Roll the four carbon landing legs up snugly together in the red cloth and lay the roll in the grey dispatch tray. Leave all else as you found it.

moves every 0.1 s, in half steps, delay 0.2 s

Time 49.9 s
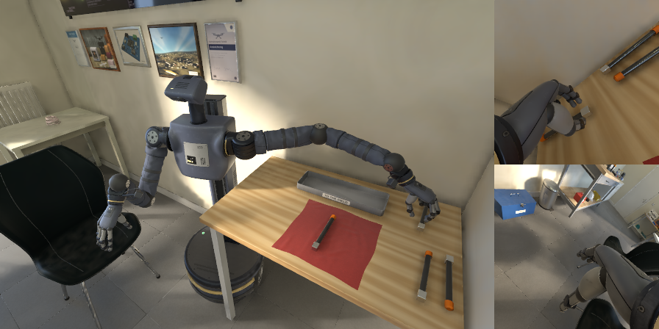C531 R360684424500600500470500405096t515488623i521606624m504606625r487607622l472604602e356695499 L650667421511599491422514561029t515475624i524431625m506431625r490459566l478461559e572615499

R501500502 L542500538496500495500t501501500i500499500m500499500r500501500
L549502546496500495500t501494499i500503499m500503499r500500499
L545502541498500495500t500502500i500500501m500500501r500500501
L533500529498502496500i500500501m500500501
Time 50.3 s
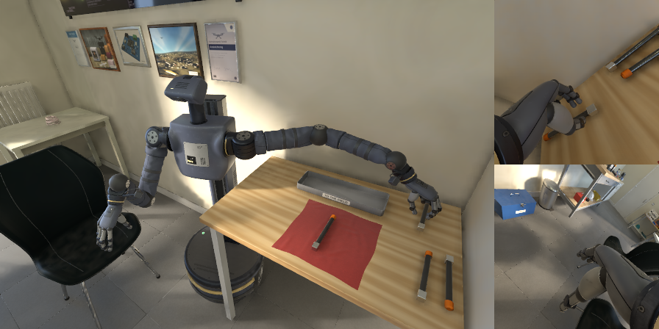C531 R360684424500600500470500405096t515488623i521606624m504606625r487607622l472604602e356695499 L657667427513599490422517560027t515474624i524431625m506431625r490460566l478461559e572618500

L517500514
Lt500501501
hold
hold
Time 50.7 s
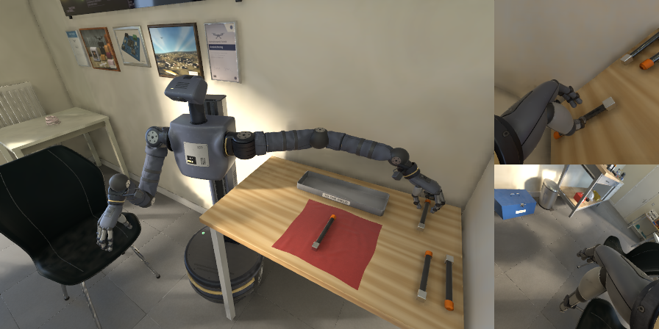C531 R360684424500600500470500405096t515488623i521606624m504606625r487607622l472604602e356695499 L663667432515598488423519561028t515475624i524432626m506432626r490460566l478461559e572621499

L510502508
L518506516
L517520514
L513532509
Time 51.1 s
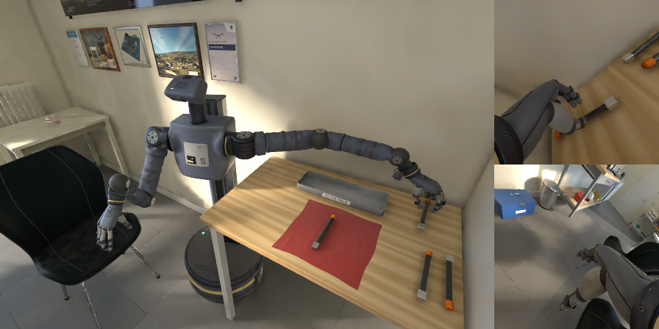C531 R360684424500600500470500405096t515488623i521606624m504606625r487607622l472604602e356695499 L664667434515598488423519561028t515475625i524432626m506432626r490460566l478461559e572622498

L506536504
L501534502
L500528500
L500520500
